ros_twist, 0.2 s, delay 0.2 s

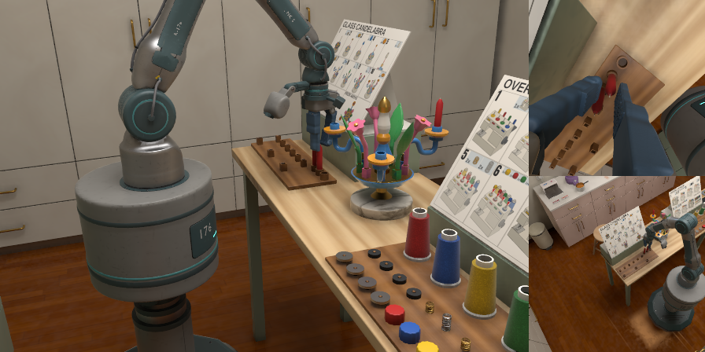R 379 285 861, 0 -1 -100, -58 -81 1, 23. Base. Camera 735 -1112 1330, -32 88 -36, 94 33 -5

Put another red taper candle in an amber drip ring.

twist: {linear: {x: 0.004, y: 0.004, z: -0.018}, angular: {x: 0.02, y: 0.01, z: 0.02}}
gripper: {position: 0.023}
cmd_vel: {linear: {x: 0.000, y: 0.000}, angular: {z: 0.00}}
